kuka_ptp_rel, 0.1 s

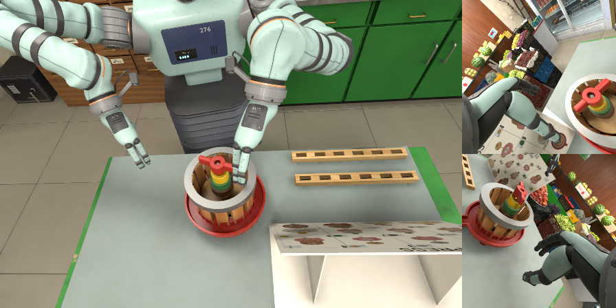R joints 137 77 -119 124 -109 51 -136, 484 -169 203, 0 0 -100, 94 35 0, 44, tips 13 11 105, 20 68 105, 5 67 105. L joints 92 39 -38 78 102 -108 56, 608 67 283, 0 0 -100, -86 51 0, 81, tips 10 8 104, 20 -86 105, 5 -88 106. Torso joints 221. Base. Camera 892 25 686, -60 2 -80, 15 98 -8

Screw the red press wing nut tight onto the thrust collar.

R: GRIP(44.4)
L: PTP_REL {A1 0.18, A2 2.32, A3 -0.48, A4 -0.21, A5 -0.25, A6 -0.95, A7 3.15}
